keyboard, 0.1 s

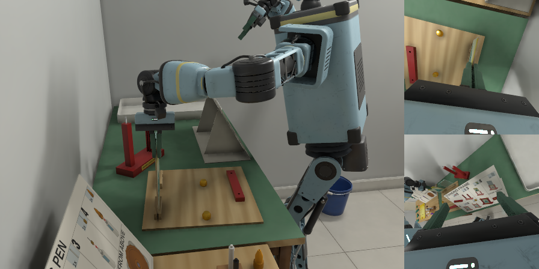R 186 186 1684, -63 68 -38, -7 43 90, 110. L -138 447 950, 0 99 -17, -100 -1 -8, 3. Base. Camera 652, 0 38 93, 100 1 0

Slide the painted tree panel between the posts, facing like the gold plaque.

L> d2 r17 w13 e1 x3
